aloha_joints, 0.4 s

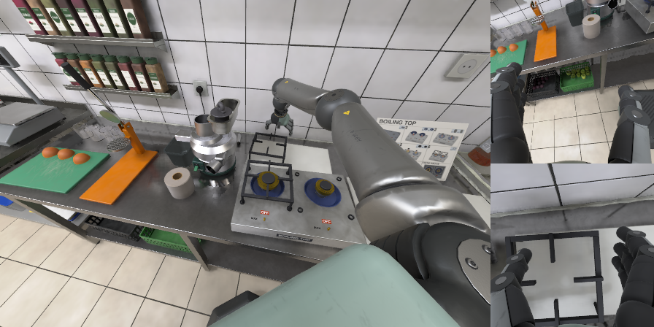R joints 97 31 -123 37 -57 5 -131, 772 -522 959, 36 -31 -88, -61 -79 4, 115, tips 0 -67 145, 23 66 147, 0 65 147, -23 66 147. L joints 104 143 -75 129 -64 45 134, 280 477 1159, 73 -46 -51, -65 -70 -30, 126, tips 0 76 145, 23 -74 147, 0 -74 147, -23 -74 147. Torso joints 743. Base. Head -24 45. Camera 128 -32 1472, 65 -28 -71, -40 -92 0
[1.817, 2.501, -1.302, 2.246, -1.123, 0.780, 2.343, 1.00, 0.000, 0.076, 0.145, 0.023, -0.074, 0.147, 0.000, -0.074, 0.147, -0.023, -0.074, 0.147, 1.687, 0.546, -2.151, 0.638, -1.002, 0.084, -2.284, 0.91, 0.000, -0.067, 0.145, 0.023, 0.066, 0.147, 0.000, 0.065, 0.147, -0.023, 0.066, 0.147, 0.743, 0.000, 0.000, 0.000, -0.413, 0.786]

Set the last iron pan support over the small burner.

[1.817, 2.501, -1.301, 2.247, -1.123, 0.780, 2.344, 1.00, 0.000, 0.076, 0.145, 0.023, -0.074, 0.147, 0.000, -0.074, 0.147, -0.023, -0.074, 0.147, 1.681, 0.561, -2.146, 0.667, -0.992, 0.066, -2.273, 0.91, 0.000, -0.068, 0.145, 0.023, 0.066, 0.147, 0.000, 0.065, 0.147, -0.023, 0.066, 0.147, 0.743, 0.000, 0.000, 0.000, -0.413, 0.786]
